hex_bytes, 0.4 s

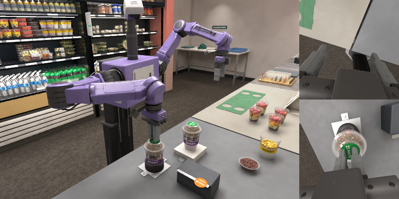R 13 435 699, 2 100 -1, 72 -2 -69, 14. L 411 297 1136, 0 100 0, -58 0 -82, 94. Base. Camera 589, -1 36 93, 100 1 0

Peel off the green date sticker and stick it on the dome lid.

68784E5488267F5802000800800800800800800000800800800
